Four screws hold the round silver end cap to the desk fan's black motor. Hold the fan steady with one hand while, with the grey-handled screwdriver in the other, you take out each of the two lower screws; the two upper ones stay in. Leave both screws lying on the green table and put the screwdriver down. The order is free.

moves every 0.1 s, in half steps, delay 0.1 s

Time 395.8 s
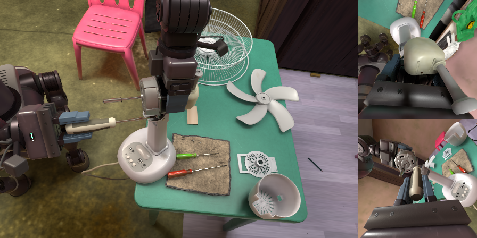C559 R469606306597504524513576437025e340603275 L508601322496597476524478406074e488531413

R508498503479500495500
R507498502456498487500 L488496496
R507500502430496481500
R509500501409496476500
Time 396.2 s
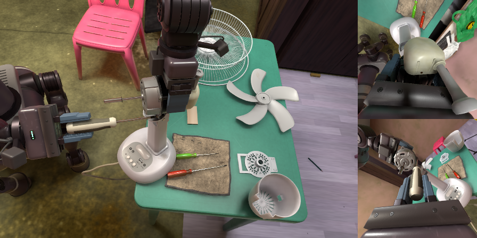C559 R469606306597504524517561422025e340603275 L508601322496597476525478406074e488531413

R508498499392496472500
R508498499383494471500
R508496499380494470500
R508496499380494470500
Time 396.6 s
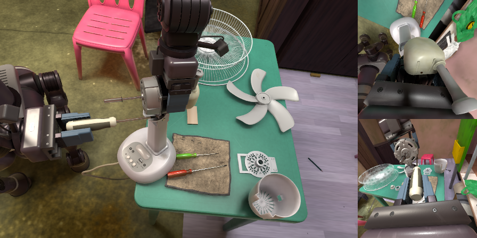C559 R470607305597504524524486404025e341600273 L508601322496597476525478406074e488531413

R508494499378494469500
R509492501378494469500
R510492503379494471500
R508490503380496470500
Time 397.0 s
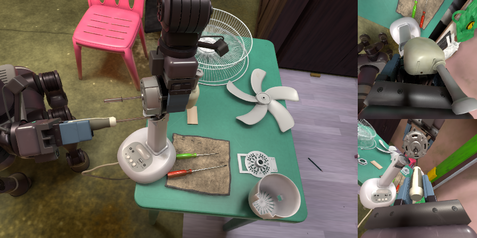C559 R470606304597503525515415450025e341597271 L508601322496597476525478406074e488531413

R506490504380494470500e516458485
R507490506379494471500e521444483
R506490504378494469500e525428481
R506492504378494469500e530418484
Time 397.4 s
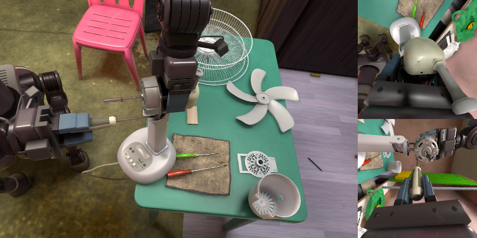C559 R470604304597504525496405532025e343588267 L508601322496597476525478406074e488531413

R506494504379494471500
R506494504379496471500
R505496507380496470500
R506498509380496470500e544410519
